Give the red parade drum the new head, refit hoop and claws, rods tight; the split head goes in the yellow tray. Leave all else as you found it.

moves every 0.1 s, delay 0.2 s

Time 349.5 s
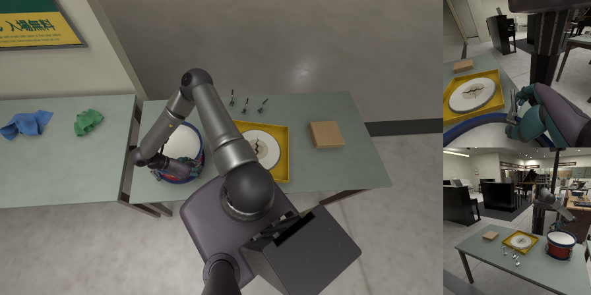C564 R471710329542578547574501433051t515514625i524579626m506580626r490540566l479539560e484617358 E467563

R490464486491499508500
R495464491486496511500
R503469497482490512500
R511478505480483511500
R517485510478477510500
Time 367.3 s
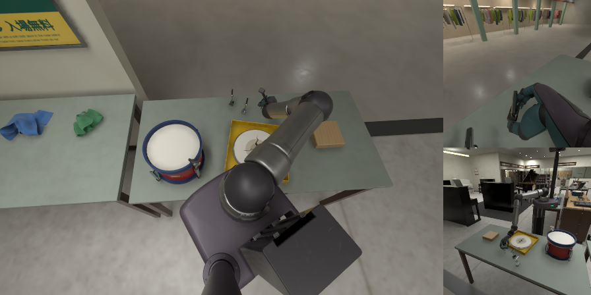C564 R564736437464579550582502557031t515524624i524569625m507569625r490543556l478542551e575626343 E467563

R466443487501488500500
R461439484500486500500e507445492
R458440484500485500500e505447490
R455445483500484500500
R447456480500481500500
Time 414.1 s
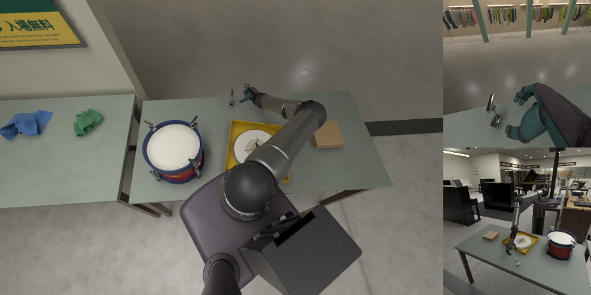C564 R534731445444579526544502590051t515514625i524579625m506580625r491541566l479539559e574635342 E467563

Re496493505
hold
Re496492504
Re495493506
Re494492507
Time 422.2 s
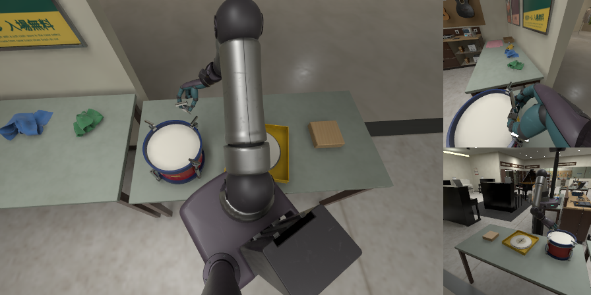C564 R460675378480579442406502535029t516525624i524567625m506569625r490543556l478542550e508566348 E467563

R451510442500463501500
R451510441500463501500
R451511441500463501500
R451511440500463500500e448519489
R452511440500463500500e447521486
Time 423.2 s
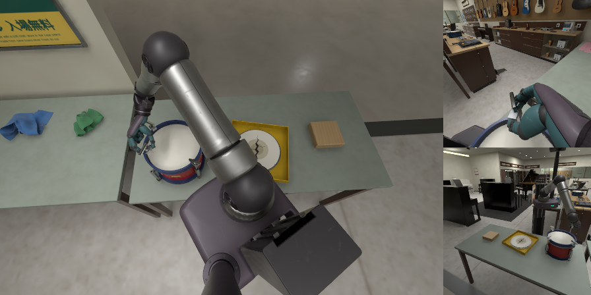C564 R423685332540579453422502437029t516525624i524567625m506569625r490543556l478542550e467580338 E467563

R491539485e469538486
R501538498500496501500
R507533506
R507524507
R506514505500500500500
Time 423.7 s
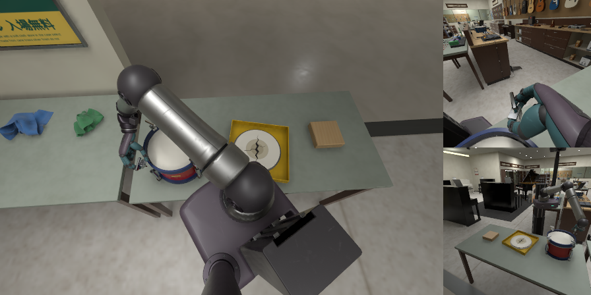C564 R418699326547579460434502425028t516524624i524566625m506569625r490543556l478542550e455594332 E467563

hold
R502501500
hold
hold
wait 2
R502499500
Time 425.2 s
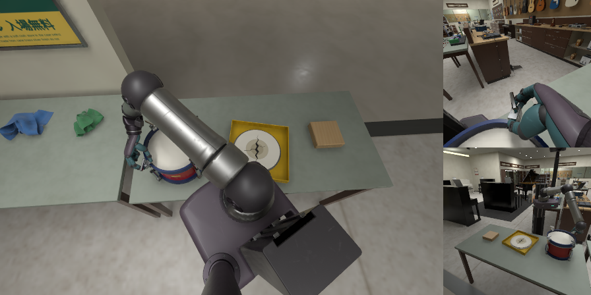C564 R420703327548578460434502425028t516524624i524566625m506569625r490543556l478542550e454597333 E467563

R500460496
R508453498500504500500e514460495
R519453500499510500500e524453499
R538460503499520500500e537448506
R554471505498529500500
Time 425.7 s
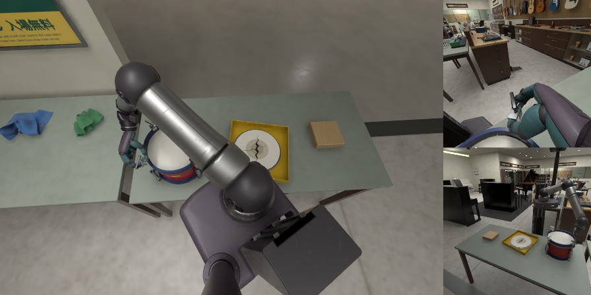C564 R420689326547579459433502426028t516524624i524566625m506569625r490543556l478542550e458583330 E467563

R566479505498535500500
R570483505498538500500
R572484504498538500500
R572485504498538501500
R572486503498538501500
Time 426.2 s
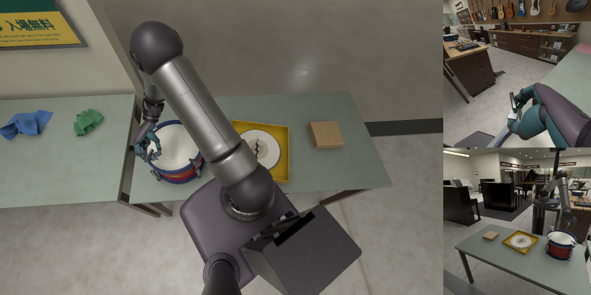C564 R440679327525578442408500460028t516524624i524566625m506569625r490543556l478542550e478563334 E467563

R573487503498538501500
R572489503498538501500
R572493502498538501500e556486504
R572501502499538501500
R572509501499538501500
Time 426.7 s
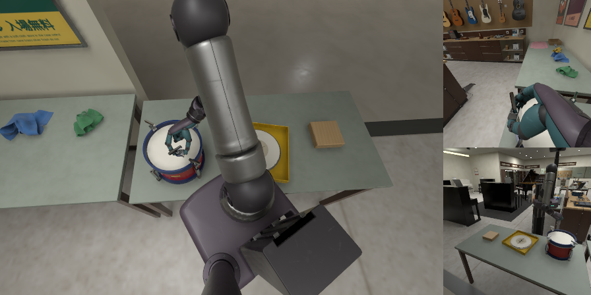C564 R467673329491576436401498512028t516524624i524566625m506569625r490543556l478542550e500553335 E467563

R571515501499538502500
R571519500499538502500
R570521499499538502500
R570522498500538501500
R570522498500537501500
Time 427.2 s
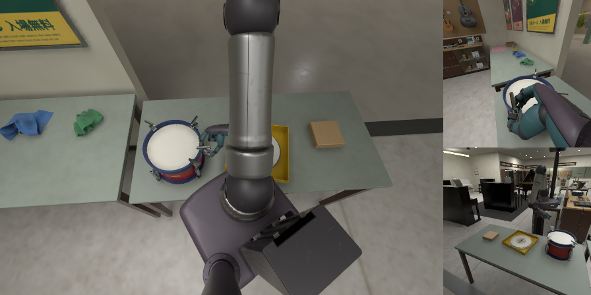C564 R494678330457574449421496561028t516524624i524566625m506569625r490543556l478542550e524559343 E467563

R570522498500537501500
R569522498501538502500
R569522498501538502500
R568522498501538501500
R567522497501538501500
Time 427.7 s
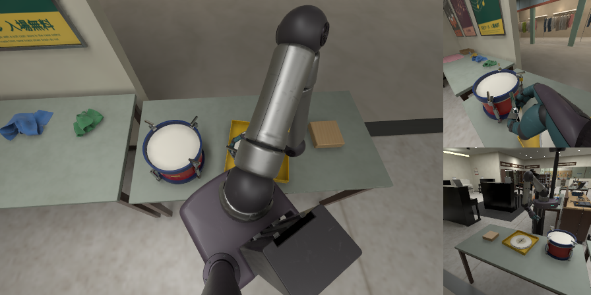C564 R521687332435573478463495593028t516524624i524566625m506569625r490543556l478542550e553573345 E467563

R567522497501538501500
R566522497502538501500
R566522498502538501500
R565522498502538501500
R564522499502539501500
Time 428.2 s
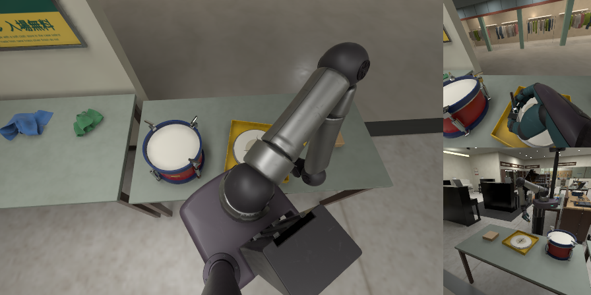C564 R548696333432572516515493599028t516524624i524566625m506569625r490543556l478542550e577587335 E467563

R563522499502539500500
R563522499502539500500t500516496i499494499m500489496
R563522500502538500500
R563522500502538500500
R562521501502539500500
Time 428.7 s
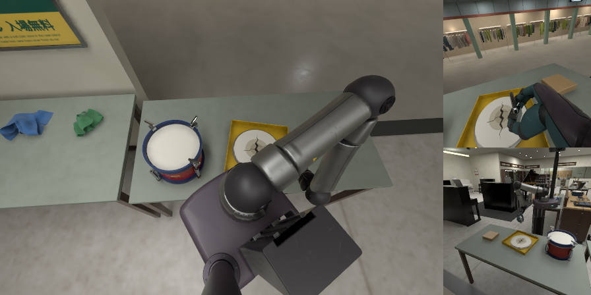C564 R574705334449570550564491577028t516524624i524566625m506569625r490543556l478542550e591596321 E467563

R562521502502539499500e509518491
R561521502502539499500e505518498
R561522503501539499500e504516498
R560522504501539499500e504515496
R561521504501539499500e498514508
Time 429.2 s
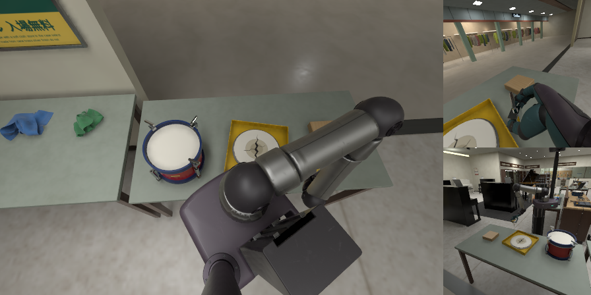C564 R601714335482568571594490534028t516524624i524566625m506569625r490543556l478542550e595603316 E467563

R560521505501539498500e496515512
R560521506501539498500e495517513
R560521507501539498500
R560521508501539498500
R561521509501539498500
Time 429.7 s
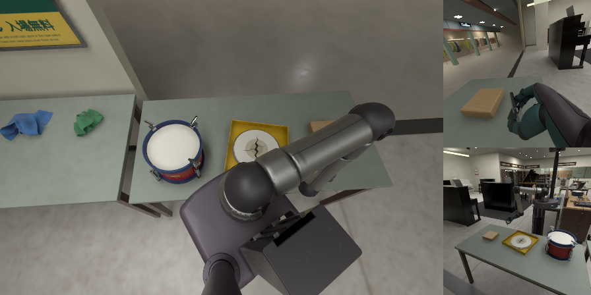C564 R628723336523567571597487481028t516524624i524566625m506569625r490543556l478542550e595609318 E467563

R560522509501539498500
R559522509501538498500
R554523510501535499500
R546525510501530499500
R534529508500522500500
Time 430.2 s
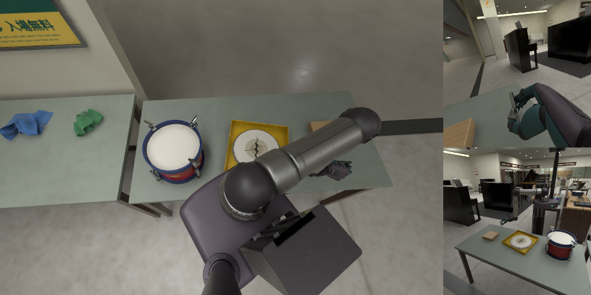C564 R655732337558564550574485434028t516524624i524566625m506569625r490543556l478542550e594620321 E467563

R522534506500515500500
R511537504
R504537502
R500528501
R500515500
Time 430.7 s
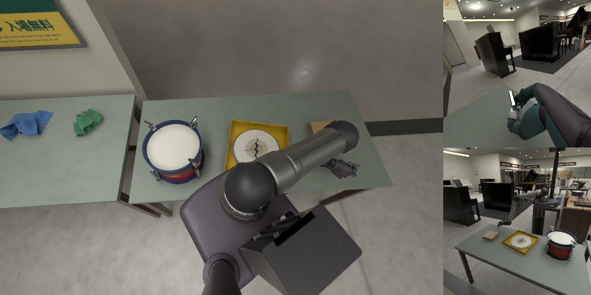C564 R667745339569564533554485417028t516525624i524565625m506569625r490543556l478542550e590639321 E467563

hold
R499502500
hold
hold
R500502500
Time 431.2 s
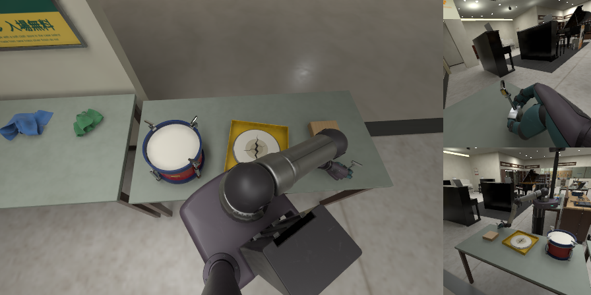C564 R667750339569564533554485417028t516524624i524565625m506569625r490543556l478542550e589644320 E467563

R500504500
R499506500
R499507500
hold
hold
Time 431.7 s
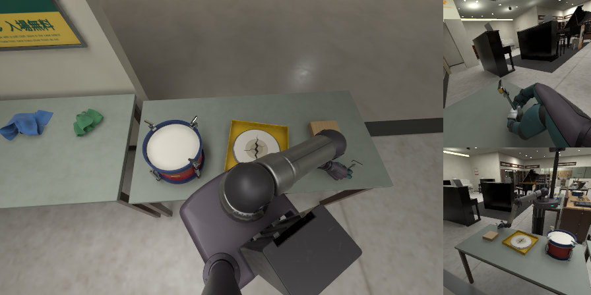C564 R667752339569564533554485417028t516524624i524565625m506569625r490543556l478542550e588645320 E467563

hold
hold
R500500499
R500499499
hold
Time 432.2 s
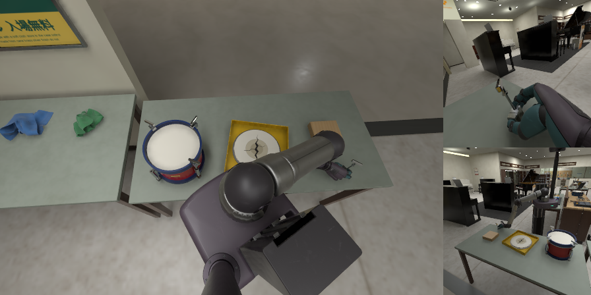C564 R667752339569564533554484417028t516524624i524565625m506569625r490543556l478542550e588646320 E467563

R500499500
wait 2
Rt500508498i499498499m500494498
Rt501500500i500499500m500499500
Rt500498500i500502500m500502500
Rt500496500i500505500m500504500
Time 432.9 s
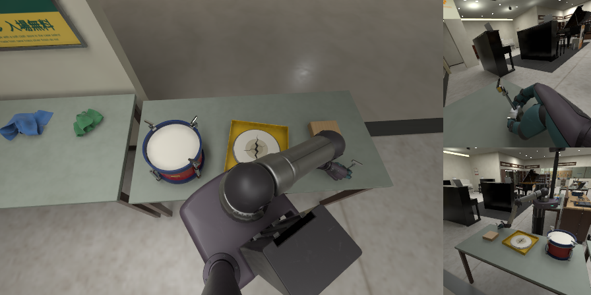C564 R667752339569564533554485417028t516524624i524565625m506569625r490543556l478542550e588646320 E467563

Rt500491500i500514500m500510500r500499502l500499501
R499499499t499492500i500516500r500500504l501498505
Rt499495500i500510500m500505500r500499504l500499504
Ri500502500r500499503l501498504
Rr500497504l501499504
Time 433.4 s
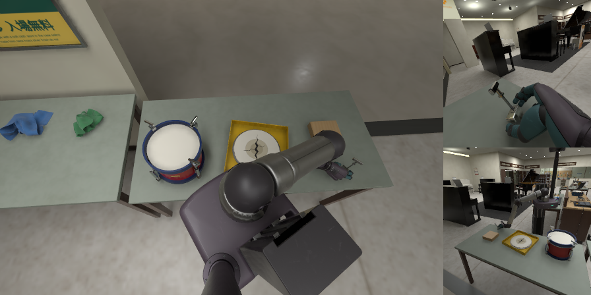C564 R667752339569564533554485417050t516515624i524580625m506579625r490543559l478540554e588646320 E467563

Rr500499505l501499504
R498498499r500499503
R495495498r500500502
R489490495
R481483491
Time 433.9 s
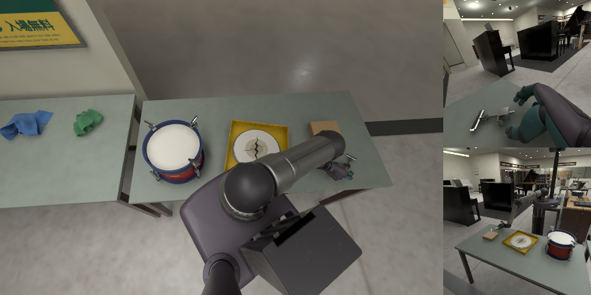C564 R667752339569564533554485417051t515514624i524580625m506580625r490540565l479539559e589645320 E467563

R473475487500501500500e509464503
R466469484l500500501
R466465482501500502500
R470465482501500506500
R482467484502500513500
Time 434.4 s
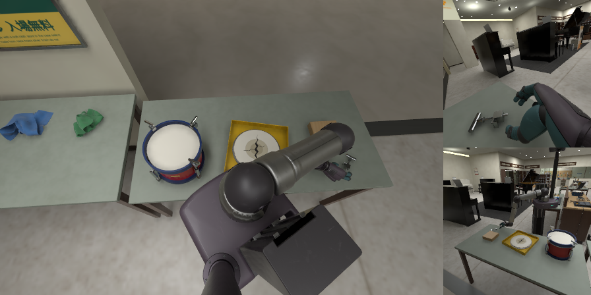C564 R658744335569564533553485417051t515514624i524580625m506580625r490540566l479539560e592631322 E467563

R497471486502500522500
R506477490502499523500
R506485494
hold
R500497500
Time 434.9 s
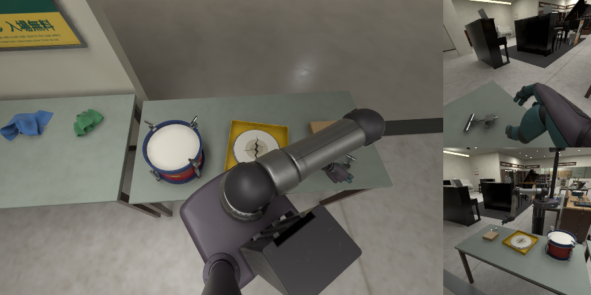C564 R653733329554577535556499417051t515514624i524580625m506580625r490540566l478539560e596610315 E467563

R500499500500500501500
R500499500
hold
B499499500
B496493500
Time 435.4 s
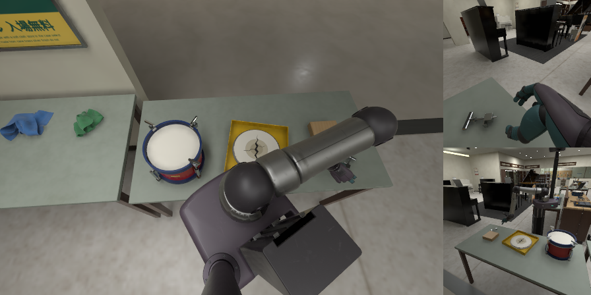C564 R654732329550579535556502417051t515514624i524580625m506580625r490540566l478539560e597608314 E467563

B491481500
B485468500
B479456500
B475449499
B474446499
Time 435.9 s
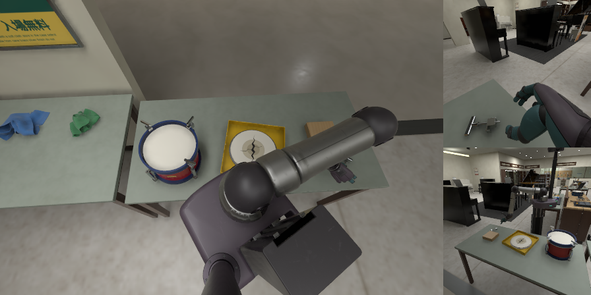C564 R655731329550579535556501417051t515514624i524580625m506580625r490540566l478539560e601608315 E467563

B474447500
B476451500
B480459500
B486470499
B492483500
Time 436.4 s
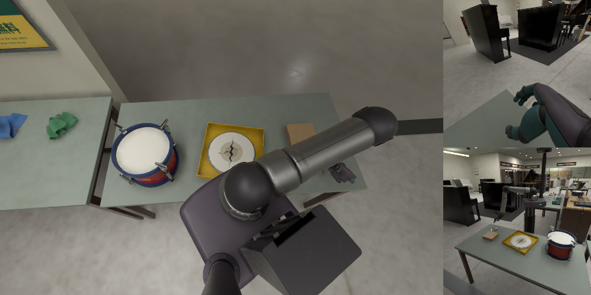C564 R653732329550579535556502417051t515514624i524580625m506580625r490540566l478539560e598608315 E467563

hold
hold
hold
hold
hold
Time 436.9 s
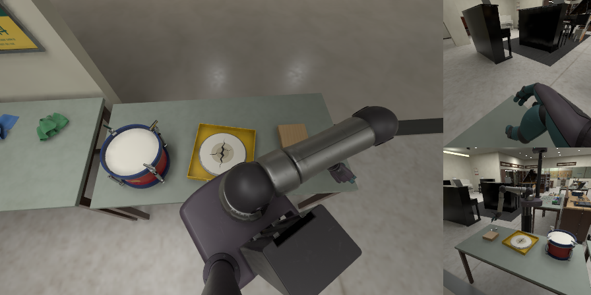C564 R654732329550579536556502417051t515514624i524580625m506580625r490540566l478539560e597608314 E467563

hold
hold
hold
E507498
E528494
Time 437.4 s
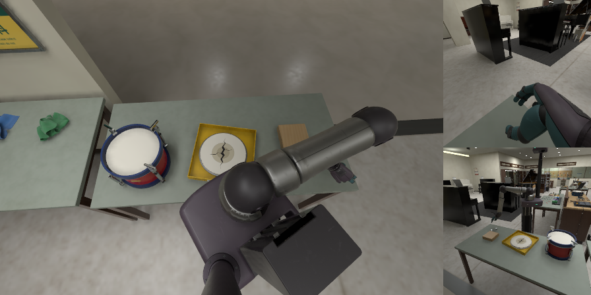C564 R654732329550579535556502417051t515514624i524580625m506580625r490540566l478539560e597608314 E467563

E555489
E572486
E569486
E547491
hold
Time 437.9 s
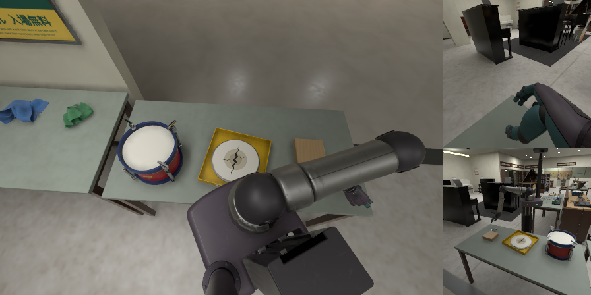C561 R671733293557579524537502407051t515514624i524580625m506580625r490540566l478539560e612609292 E480561

hold
hold
hold
hold
hold
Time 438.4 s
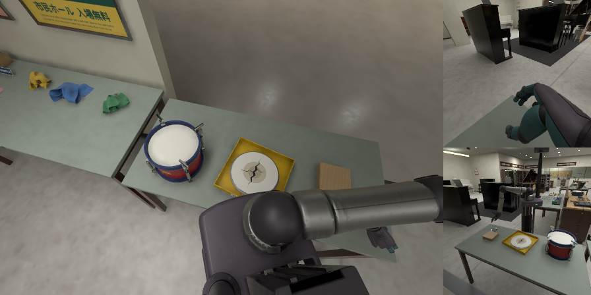C560 R677733272559579517525502403051t515514624i524580625m506580625r490540566l478539560e619609277 E487560

R497501513497495509500t500493500i500507500m500507500
R495503527494490517500t500489500i500511500m500511500
R494504539491486524500
R493505543489484526500
R492506545488484527500e497499516
R492506546487484527500
R492507546486484526500
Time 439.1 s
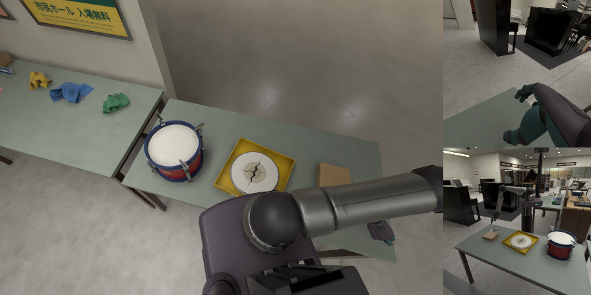C560 R675735283535592515539500408072t515503624i524590625m507590625r490540566l478539560e617607285 E487560

R492507544486484525500
R493505532489488518500
R495502517494493511500
R497501506
hold
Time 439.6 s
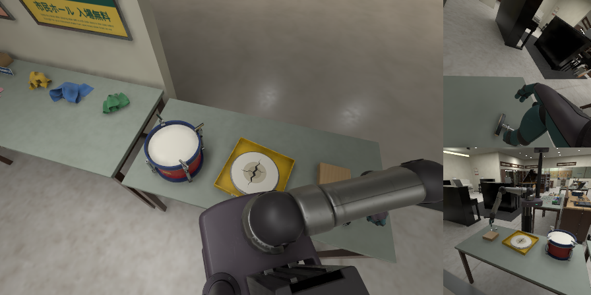C560 R671738299502600501556500417073t515503624i524590625m507590625r490540566l478539560e617612289 E487560

hold
hold
Ri499501501
Rt500496500i498505501m499487497
Rt500491500i495510500m498466482
Rt500488499i493512498m499460463
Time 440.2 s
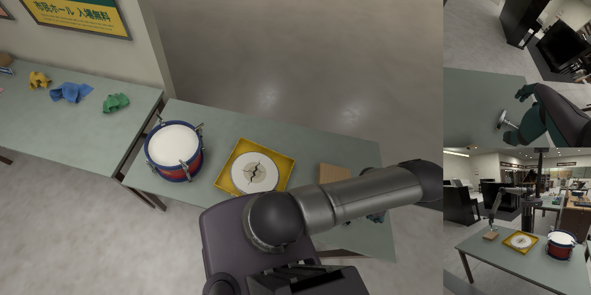C560 R671738300500600500557500418073t515503624i523592626m506590625r490540566l478539560e617613289 E487560

Rt500489499i494509498m501471456
Rt500494499
hold
Rm500499496
hold
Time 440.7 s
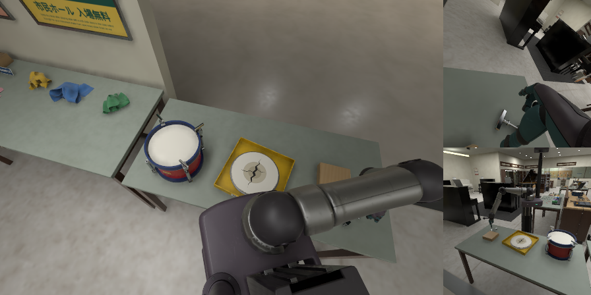C560 R671738300500600500557500418072t515488623i516606624m506544577r490540566l478539560e617613289 E487560

R499503500t500511502i499489502m500500499
R498510500
R498517499t500512501i500493501
R497521499t500503500i500496500
R498522499t500502500i500497500
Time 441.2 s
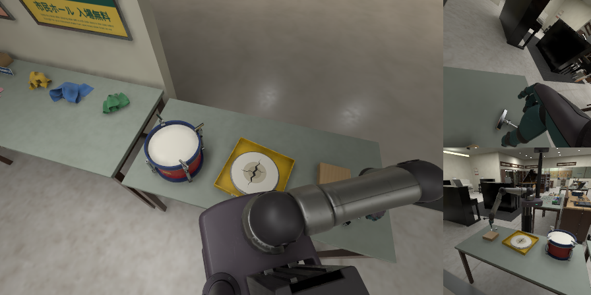C560 R670741300500600500557500418055t515499625i515595626m506544574r490540566l478539560e617615289 E487560

R498522500499499499500t500502500i500497500
R498522499t500502500m500500499l500501499
R498522499t500506500i500495500m500500497r500500497l501501498
R499521499500500500500t500499500i501500500m501500500r500500501l501500500
R499520500t500503500i500495500m500500499r500500499l500500499
